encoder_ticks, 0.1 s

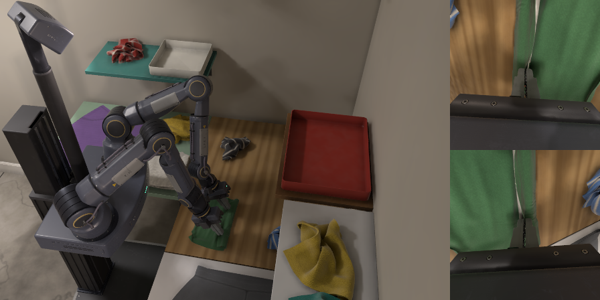R joints -43 74 -20 105 -121 16 68, 477 1 782, 47 -3 -88, 88 -5 47, 2. L joints 9 64 14 114 -137 39 31, 485 128 782, 47 -2 -88, -88 5 -47, 2. Torso joints 567. Base. Camera 681 -927 2154, -13 70 -70, 99 16 -2
1555,2892,1815,3240,674,2232,2820,2,2155,2772,2207,3349,493,2487,2403,2,567,0,0,2048

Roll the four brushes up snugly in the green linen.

1568,2892,1837,3249,649,2268,2838,4,2166,2783,2214,3358,460,2512,2424,4,567,0,0,2048
